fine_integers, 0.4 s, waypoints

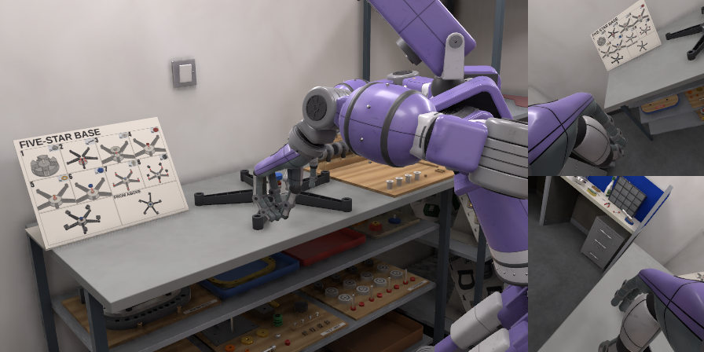R 458 -169 102, 0 0 -100, 48 87 0, 54, tips 15 12 124, 24 81 125, 6 81 125, -10 40 66. L 380 337 223, 0 0 -100, -97 24 0, 0, tips 14 -41 123, 22 -50 125, 4 -50 125, -13 -51 122. Base. Camera 120 1265 582, 29 -91 -29, -96 -29 -4
45811,-16946,10199,7862,30413,-28,5396,1539,1227,12442,2356,8114,12539,613,8133,12516,-987,4028,6585,37973,33729,22252,19384,-24720,-49,0,1396,-4118,12317,2170,-5021,12541,417,-4968,12502,-1299,-5108,12168,0,0,0

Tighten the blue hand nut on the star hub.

45818,-16895,10194,8075,30357,36,5486,1540,1236,12444,2356,8158,12538,611,8165,12514,-990,4043,6555,38040,33753,22196,19229,-24787,-31,7,1489,-4355,12254,2130,-4760,12470,428,-4856,12443,-1300,-5102,12170,-3770,547,-1694
